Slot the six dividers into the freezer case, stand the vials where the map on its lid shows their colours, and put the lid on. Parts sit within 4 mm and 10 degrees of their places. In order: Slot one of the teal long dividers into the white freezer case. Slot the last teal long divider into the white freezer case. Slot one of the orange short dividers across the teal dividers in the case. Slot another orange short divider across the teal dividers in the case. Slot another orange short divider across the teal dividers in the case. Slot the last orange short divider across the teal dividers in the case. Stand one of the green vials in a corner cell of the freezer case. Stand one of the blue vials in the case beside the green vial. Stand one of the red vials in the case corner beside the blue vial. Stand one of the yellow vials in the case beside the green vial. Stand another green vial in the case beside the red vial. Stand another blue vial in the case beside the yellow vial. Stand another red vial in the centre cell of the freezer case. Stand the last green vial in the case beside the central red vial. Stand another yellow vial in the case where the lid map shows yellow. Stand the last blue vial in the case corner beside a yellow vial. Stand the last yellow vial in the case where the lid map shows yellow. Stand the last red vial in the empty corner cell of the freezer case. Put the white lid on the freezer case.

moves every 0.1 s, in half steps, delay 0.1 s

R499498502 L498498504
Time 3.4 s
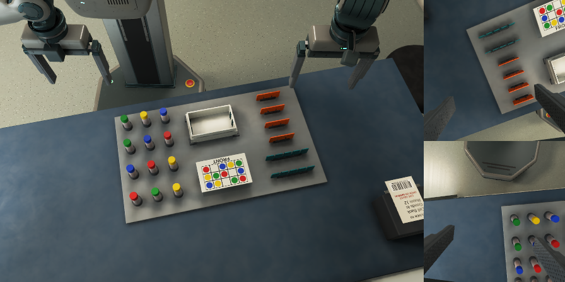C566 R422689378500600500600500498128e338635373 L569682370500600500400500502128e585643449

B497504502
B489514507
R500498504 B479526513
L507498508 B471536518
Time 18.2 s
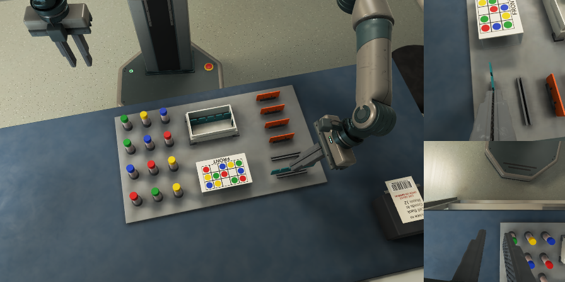C566 R420689391500600500600500507029e338638400 L559732338451587490479500598001e594660430

L388462573e523466540
L376484581e520476534
L369494584e511474523
L367496585
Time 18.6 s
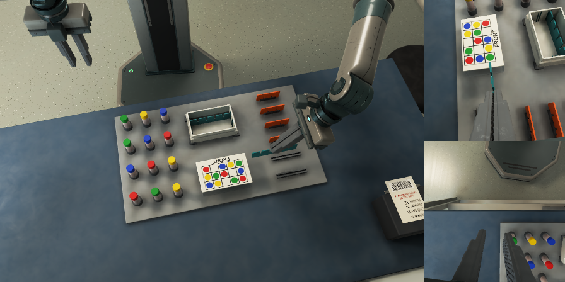C566 R420689391500600500600500507029e337638400 L543724348451587489479500598001e598654437

L367498585
L369498586
L371502585e489480490
L379510578e483480481
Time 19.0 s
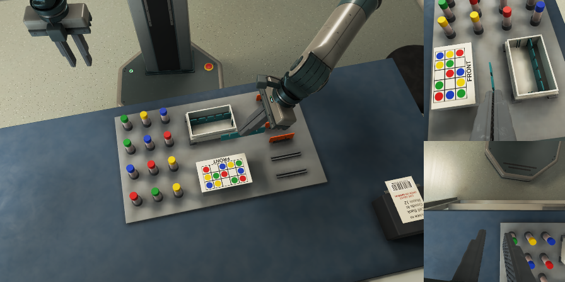C566 R420689391500600500600500507029e337638400 L522724361452587489478500598001e599650439

L395520568e479484475
L427526547
L460526528
L485518513
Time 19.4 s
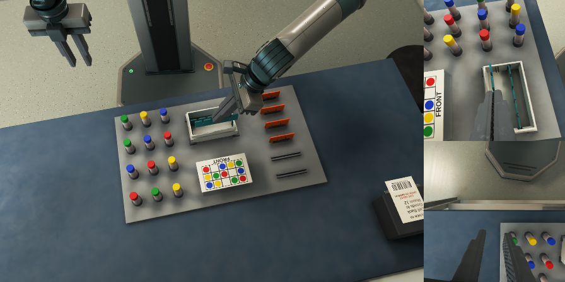C566 R420689391500600500600500507029e338638400 L505726371451587489479500598001e597647437

L496508505499500502500
hold
L499498502
hold
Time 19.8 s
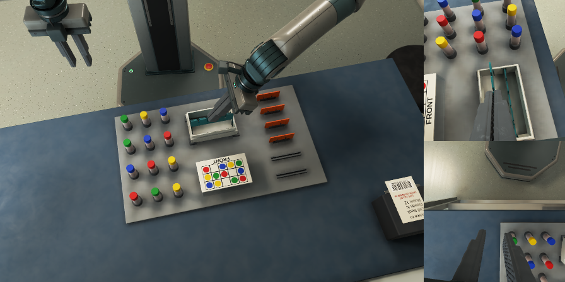C566 R420689391500600500600500507029e338638400 L503729373451586489479500598001e596648436

hold
L499502502498500499500
L502510501
L501528503
L499546502
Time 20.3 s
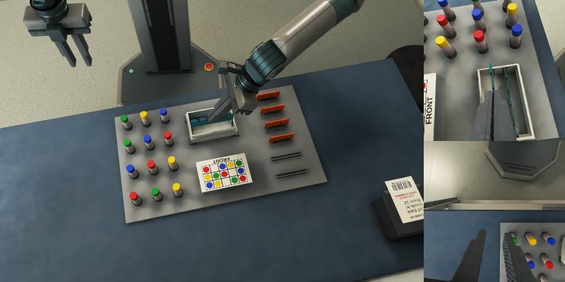C566 R420689391500600500600500507029e337638400 L503730373451586489479501598001e597648436

L499554502
L499550502
L499532502
L499516502
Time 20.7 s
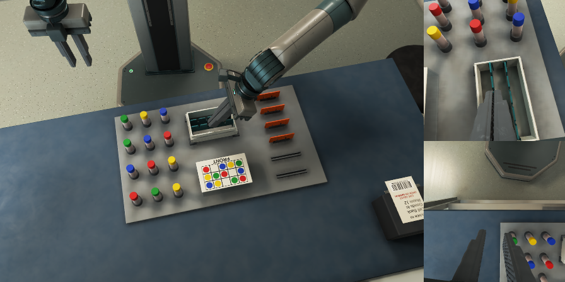C566 R420689391500600500600500507029e337638400 L503738373451586489479500598001e596652434

hold
hold
hold
L499498502501500498516
Le493492492
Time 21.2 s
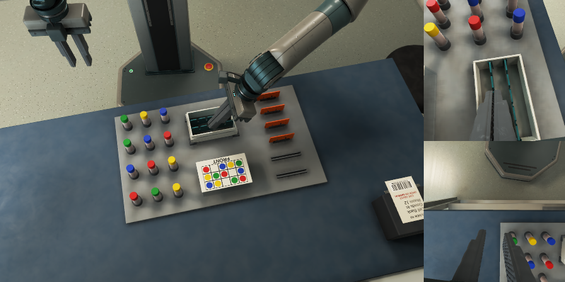C566 R420689391500600500600500507029e337638400 L503739373451586489479501598001e596653434

hold
hold
L499492502
L502464501
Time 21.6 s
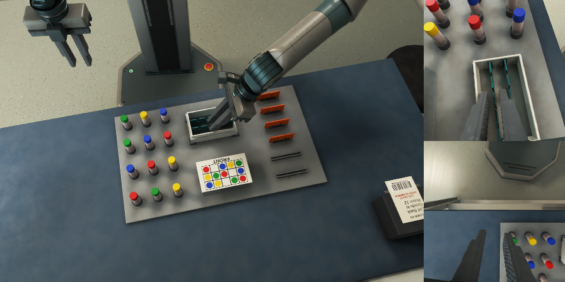C566 R420689391500600500600500507029e337638400 L503739373452587489479500598017e596652434

L509432500
L537418496
L571426490e529488547
L603454483e536504555
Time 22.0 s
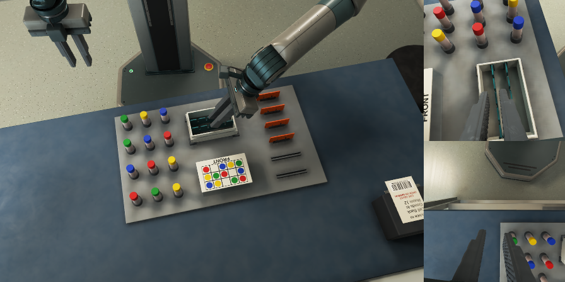C566 R420689391500600500600500507029e337638400 L505732372452587489479500598017e597650436

L625482479e538518556
L634500479e534528549
L636510478e529530542
L636512478e523528535
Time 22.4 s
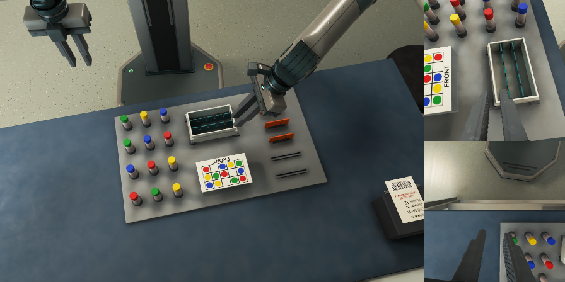C566 R420689391500600500600500507029e337638400 L523727369451587489479500598017e603651446

L636514478e518524528
L624524481
L607532484501500498500
L571534490
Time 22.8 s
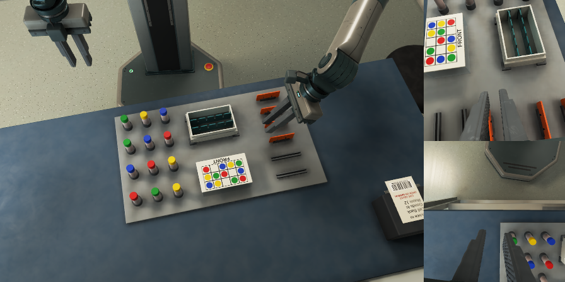C566 R420689391500600500600500507029e337639400 L545729366451587489479500598017e607656452

L538532494
L513534500500500500500
L502536501
L499528502
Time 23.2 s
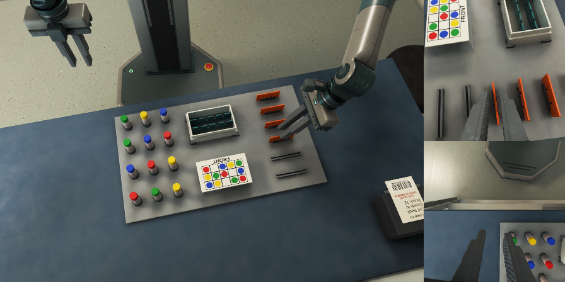C566 R420689391500600500600500507029e337639400 L554735364451587490479500598017e607659452

hold
hold
hold
hold
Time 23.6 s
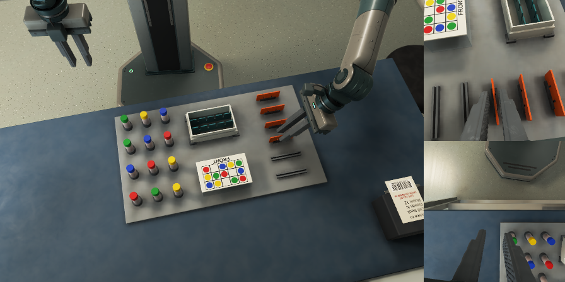C566 R420689391500600500600500507029e338639400 L554739364451587490479500598017e607661452

L497498501500500500483
hold
hold
hold
L496482503500498500500
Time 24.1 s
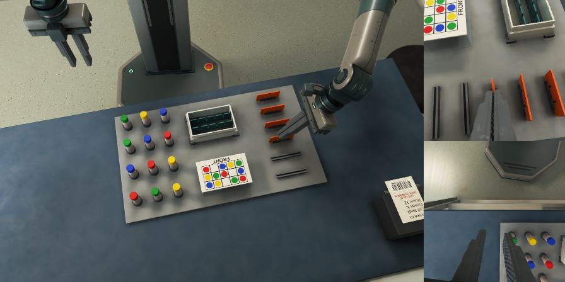C566 R420689391500600500600500507029e338639400 L554739364451587490479500598001e607661452

L496452503500494500500e501478507
L488430503500484500500
L476424504500470500500
L461436508500460500500
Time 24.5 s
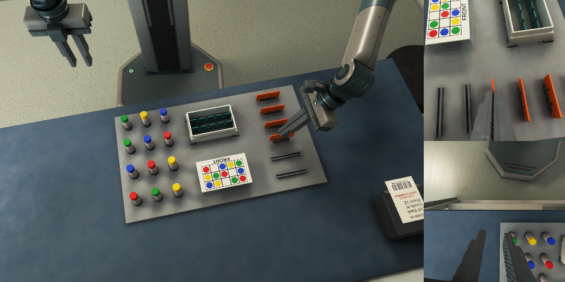C566 R420689391500600500600500507029e338638400 L554734364451586488476499597001e608658453

L447450510500454500500
L435466511500452500500
L428476512500450500500e498470508
L425484513500450500500
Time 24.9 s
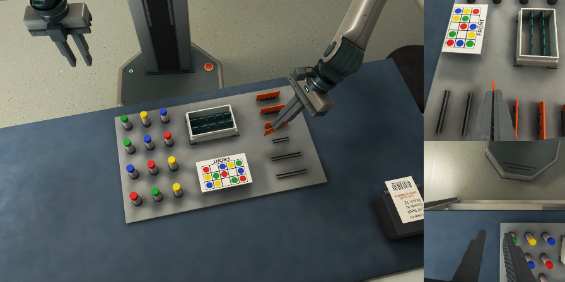C566 R420689391500600500600500507029e337638400 L547725365456587478454500589001e609655458

L425488513499450502500
L424492515499450502500
L424492515499450502500e485486471
L422492514499450502500e477486456
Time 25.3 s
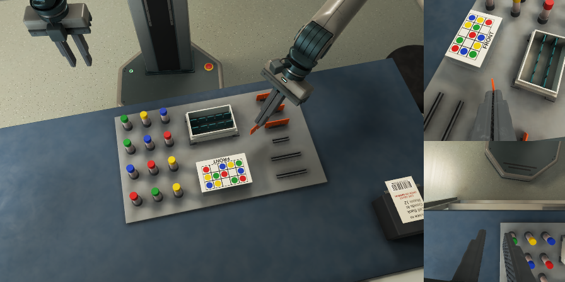C566 R420689391500600500600500507029e337638400 L535724367464587466431500573001e608650458

L423492512499450502500
L423492512500448500500
L423490512500448500500
L423490512499448502500
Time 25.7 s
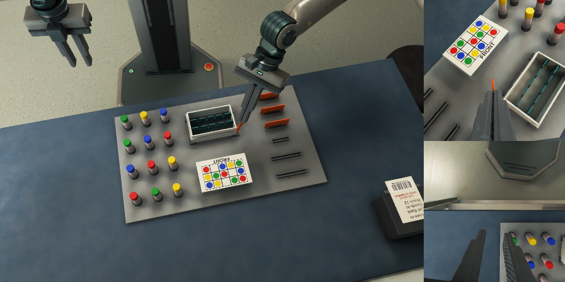C566 R420689391500600500600500507029e338638400 L523723368475587457414500551001e605647450

L425492513499450502500
L425492513499450502500
L426492516500450500500
L425494513500450500500e395464395
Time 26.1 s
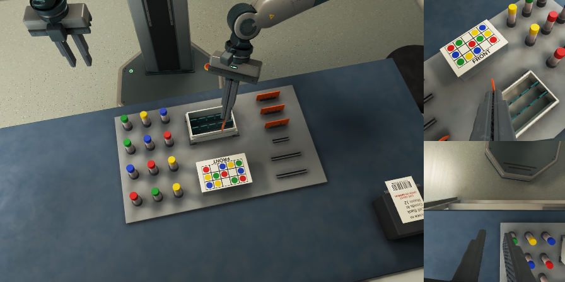C566 R420689391500600500600500507029e338638400 L511722370487587452403500526001e595642436

L424498515500448500500e384466394
L430506513499450502500e381476401
L438520515497450501500
L453530511497458501500
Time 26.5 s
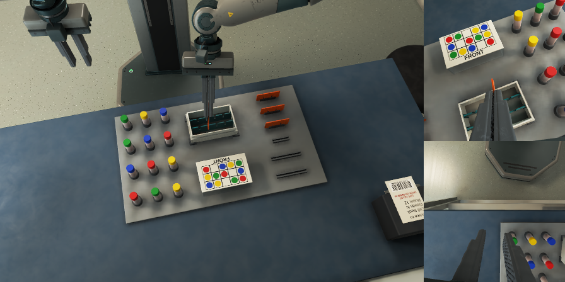C566 R420689391500600500600500507029e338638400 L500722372501587450400500498001e578636420

L472532509500472500500
L487526505
hold
L501506503
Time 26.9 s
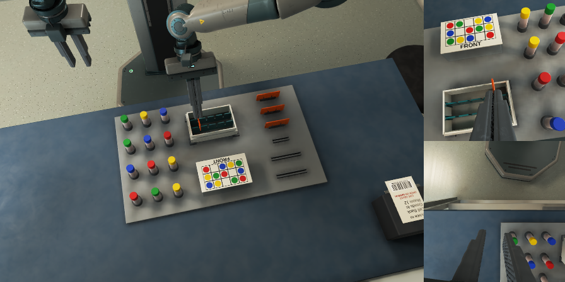C566 R420689391500600500600500507029e338638400 L494726373511586451402500479001e565637410

hold
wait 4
L502500501
hold
hold
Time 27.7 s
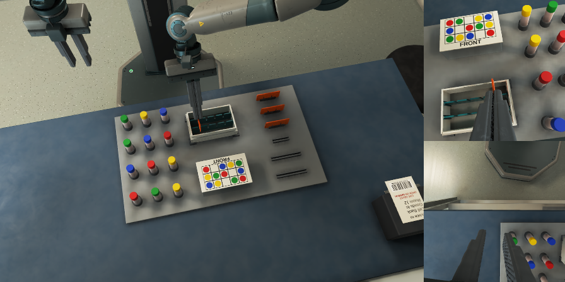C566 R420689391500600500600500507029e337638400 L494728373511587451402500479001e565638409

L501498503
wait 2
L499502502
L499510502
L499528502
L499546502
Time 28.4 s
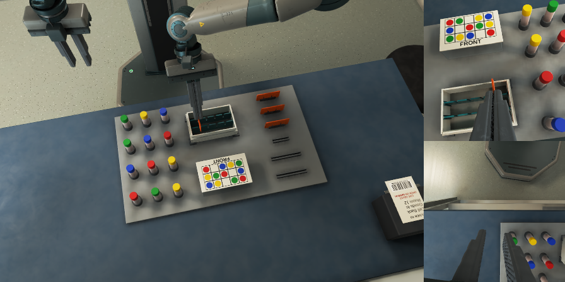C566 R420689391500600500600500507029e337638400 L494728373511587451402500479001e565639409

L499554502
L501550503e493538486
L500534504e494522490
hold
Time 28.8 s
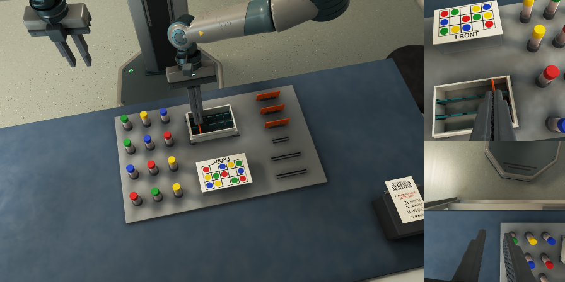C566 R420689391500600500600500507029e337638400 L494736373511587451402500479001e565645407

hold
hold
hold
hold
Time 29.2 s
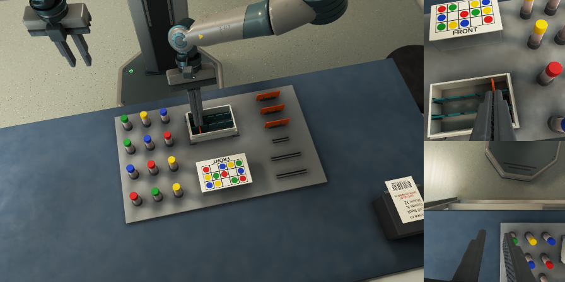C566 R420689391500600500600500507029e337638400 L494738373511586451402500479001e564646406

hold
hold
hold
hold
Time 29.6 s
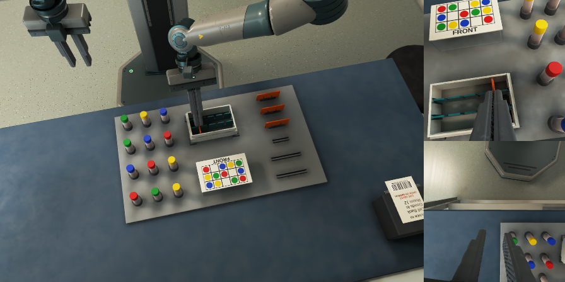C566 R420689391500600500600500507029e337638400 L494738373511586451402500479001e564646406

L499498502500500500516
hold
hold
hold
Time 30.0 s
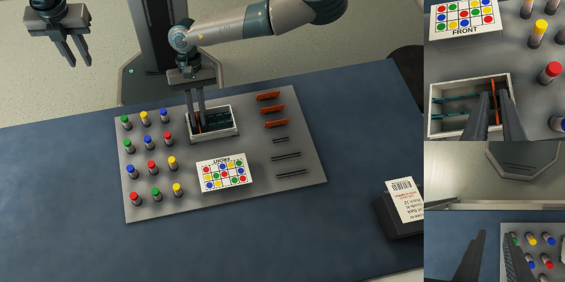C566 R420689391500600500600500507029e337638400 L494738373511587451402500479017e564646406

hold
L502478501500504500500
L504450502500508500500
L514432502498520499500
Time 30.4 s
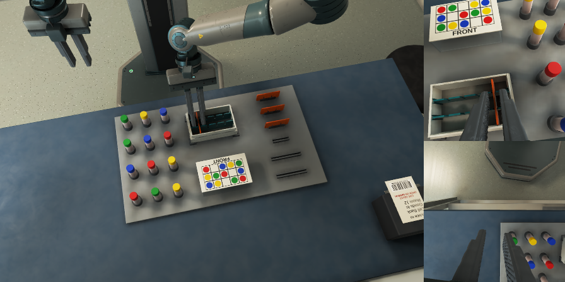C566 R420689391500600500600500507029e337638400 L494737373510587451402500480017e564645406

L525432503500532500500
L543446503500542500500e597474581
L554464503500548500500e608488593
L563478503499550502500
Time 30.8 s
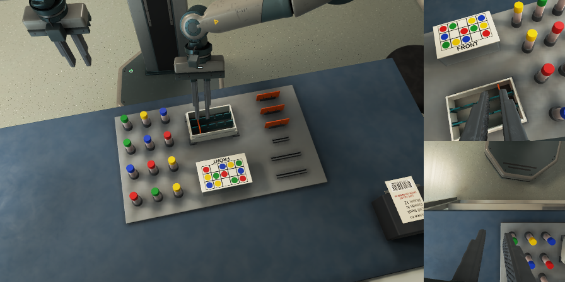C566 R420689391500600500600500507029e337638400 L498727373502587450400501497017e573639415

L566490505499550502500
L569498504500550500500
L569500504500550500500
L569502504500550500500
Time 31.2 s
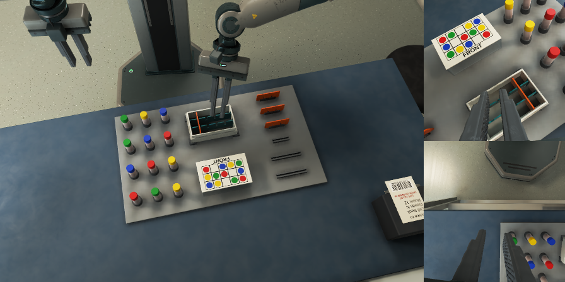C566 R420689391500600500600500507029e337638400 L509726374488587452403500525017e591641432

L569502504500550500500
L569502504500550500500e561542591
L568502506498550499500e553544585
L570502507498550499500
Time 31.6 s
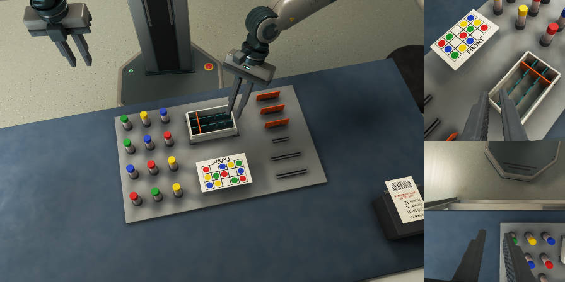C566 R420689391500600500600500507029e337638400 L520726374475587457413499550017e603646448

L570502507498550499500
L571502505500550500500
L569502504500550500500
L569502504500552500500
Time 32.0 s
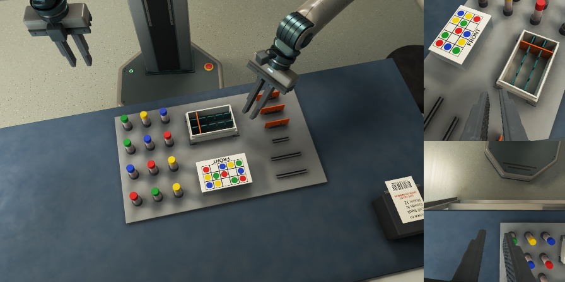C566 R420689391500600500600500507029e337638400 L531727375464587466430499572017e610653460

L568502506498552499500
L568504506498552499500
L567508508498550499500
L559516506500550500500e497508488
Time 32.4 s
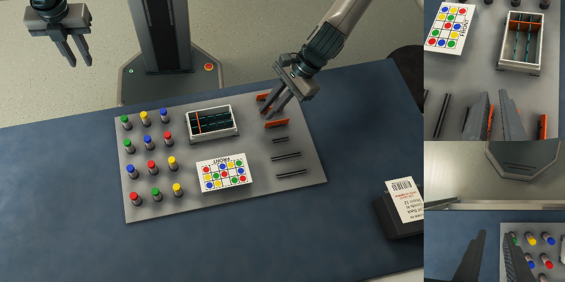C566 R420689391500600500600500507029e337638400 L543728375456587477453500588017e612657465

L552530507500550500500e492506474
L536534504500540500500
L521534503
L507536503
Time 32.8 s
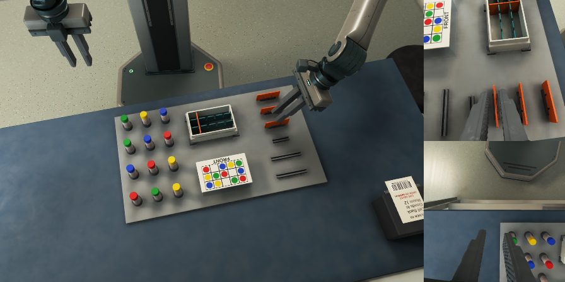C566 R420689391500600500600500507029e337638400 L551733376451586489476499597017e612658463

L503538504499504497500
L498534504
hold
L497508501
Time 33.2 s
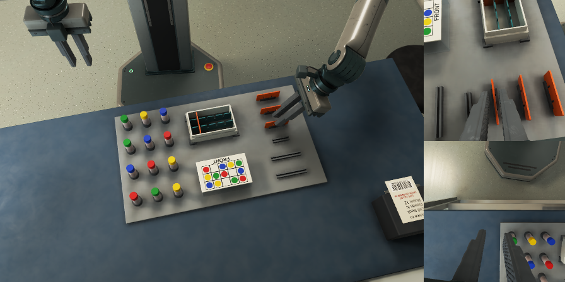C566 R420689391500600500600500507029e337638400 L552738376451587490479499598017e611660462

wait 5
L497496501
hold
hold
hold
L496498503500500500483
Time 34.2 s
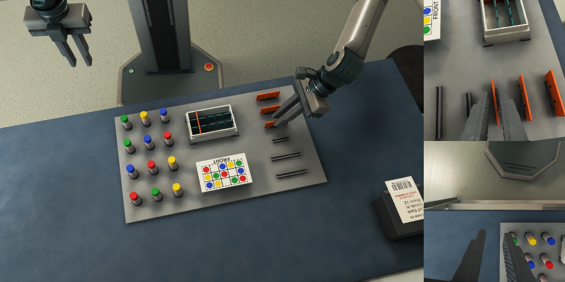C566 R420689391500600500600500507029e337638400 L551739376451587490479500598017e611661461

hold
hold
hold
L497488501500498500500
L497464501500494500500
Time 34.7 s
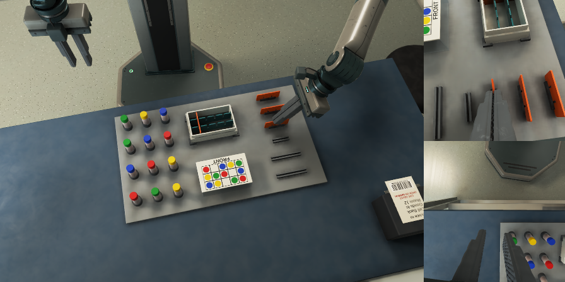C566 R420689391500600500600500507029e337638400 L551739376451587490479500598001e611661461

L493438501500486500500
L484430501500474500500
L473434501500462500500
L461448499500456500500e504480520
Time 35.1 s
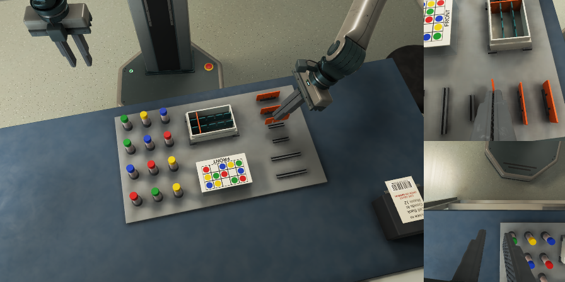C566 R420689391500600500600500507029e337638400 L550731376452587486470499596001e612659464

L450460498500452500500e501478512
L443474499500450500500e497478501
L438484500500450500500e496478494
L436490499500450500500
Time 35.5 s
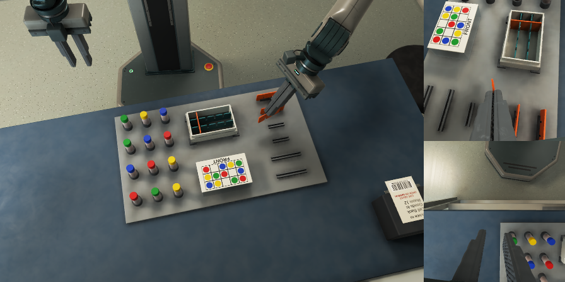C566 R420689391500600500600500507029e337639400 L543725376458587474446500584001e613656467

L436492500499450502500
L434492500499450502500
L436494500499450502500
L436494500500450500500
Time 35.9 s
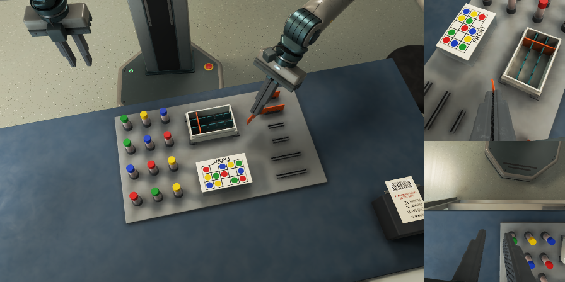C566 R420689391500600500600500507029e338638400 L533724375467587463425500567001e611652464

L436494500500450500500e463460429
L434494500499450502500
L434494500499450502500
L436494500499448502500
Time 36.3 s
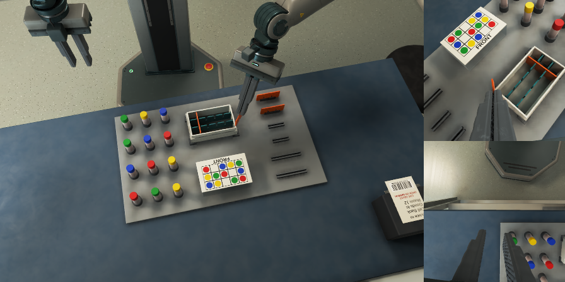C566 R420689391500600500600500507029e338638400 L523724375479587456410500544001e606647454

L436494500500448500500
L436494500500448500500
L436494500500450500500e409464393
L436496500497450501500e404470395
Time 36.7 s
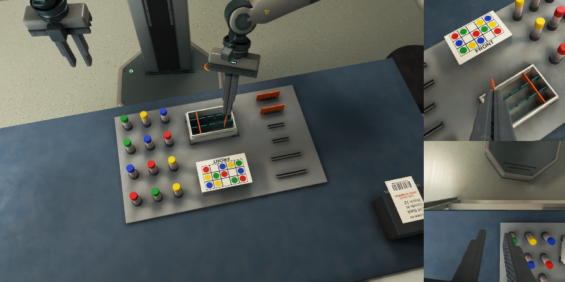C566 R420689391500600500600500507029e338638400 L513723374492587452401500517001e596641438

L437500501497450501500e396474398
L441510503497450501500e390484401
L450518503500454500500
L466522502500468500500
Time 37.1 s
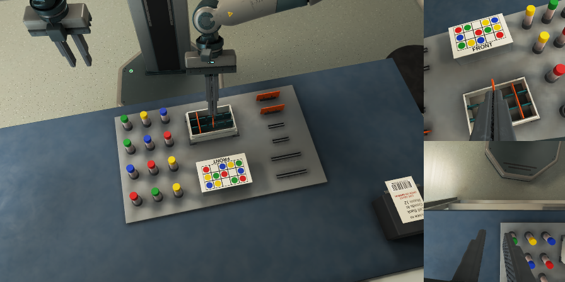C566 R420689391500600500600500507029e338638400 L503724374505587450401500490001e580637422

L483522503
hold
hold
hold
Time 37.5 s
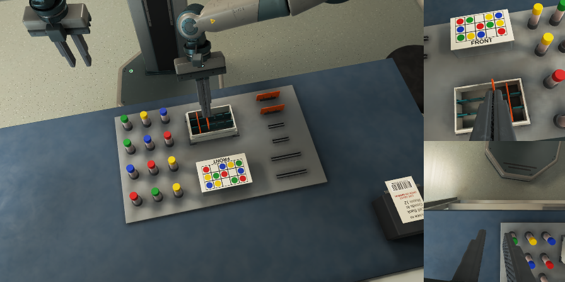C566 R420689391500600500600500507029e338638400 L500727374511587451402500479001e571637414

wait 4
L502500501
hold
hold
hold
L499502502
